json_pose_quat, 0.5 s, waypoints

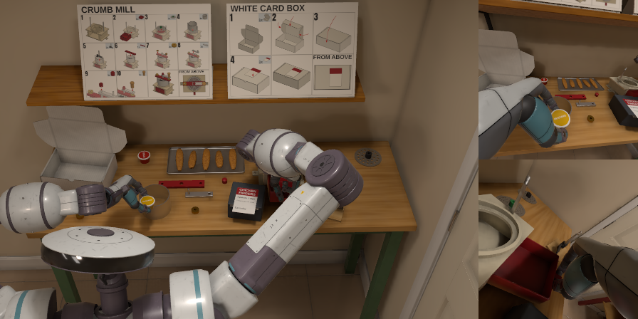R 626 -548 908, -20 1 -98, -19 -98 3, 0, tips 21 45 153, 24 73 154, 9 56 78. L 612 -69 975, 3 -57 -82, -100 -5 0, 23, tips 22 -28 153, 22 -87 154, 9 -56 79. Base. Camera -604 -189 2303, 71 -11 -69, -15 -99 1
{"right": {"position": [0.626, -0.548, 0.908], "rotation": [0.007, 0.990, -0.098, -0.098], "gripper": 0.000, "thumb": [0.021, 0.045, 0.153], "index": [0.024, 0.073, 0.154], "middle": [0.009, 0.056, 0.078]}, "left": {"position": [0.612, -0.069, 0.975], "rotation": [0.206, 0.689, -0.659, 0.219], "gripper": 0.023, "thumb": [0.022, -0.028, 0.153], "index": [0.022, -0.087, 0.154], "middle": [0.009, -0.056, 0.079]}, "base": [0.000, 0.000, 0.000]}

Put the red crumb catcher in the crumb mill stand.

{"right": {"position": [0.639, -0.549, 0.902], "rotation": [0.009, 0.992, -0.099, -0.075], "thumb": [0.029, 0.075, 0.140], "index": [0.030, 0.043, 0.141]}, "left": {"position": [0.611, -0.069, 0.975], "gripper": 0.008, "thumb": [0.023, -0.037, 0.152], "index": [0.023, -0.077, 0.153]}}
